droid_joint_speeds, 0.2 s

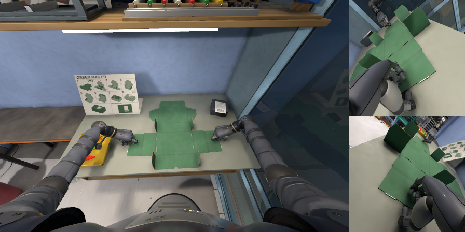R joints 27 29 -16 57 75 -87 -101, 502 -289 -3, 0 9 -100, -4 100 9, 17, tips 17 25 106, 17 69 107, 6 44 74, -10 40 66, -21 39 60. L joints 20 36 -22 69 83 -78 -92, 475 285 -3, 0 -9 -100, -5 99 -9, 17, tips 17 -25 106, 17 -69 107, 6 -44 74, -10 -40 66, -22 -39 60. Torso joints 797. Base. Head 0 50. Camera 126 0 704, 64 0 -77, 0 -100 0

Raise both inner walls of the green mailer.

[-0.01, -0.03, -0.01, 0.05, -0.02, 0.02, 0.05, 0.82, 0.006, -0.005, 0.004, 0.000, 0.000, 0.000, 0.000, 0.000, 0.000, 0.000, 0.000, 0.000, 0.000, 0.000, 0.000, 0.01, -0.04, -0.03, 0.04, -0.04, 0.02, 0.07, 0.82, 0.000, 0.000, 0.000, 0.000, 0.000, 0.000, 0.000, 0.000, 0.000, 0.000, 0.000, 0.000, 0.000, 0.000, 0.000, 0.000, 0.000, 0.000, 0.00, 0.00, 0.00]
